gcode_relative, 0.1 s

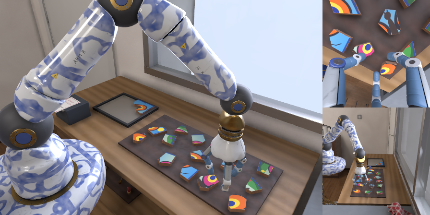R 416 -317 61, 0 0 -100, 7 -100 0, 58, tips 0 -37 146, 32 18 147, -32 18 147. Base. Camera -54 -512 576, 64 58 -51, 67 -74 -2

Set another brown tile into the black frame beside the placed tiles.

G91 G1 X-4.8 Y-15.2 Z-3.1 A-0.2 B-0.2 C-5.2 S57.8
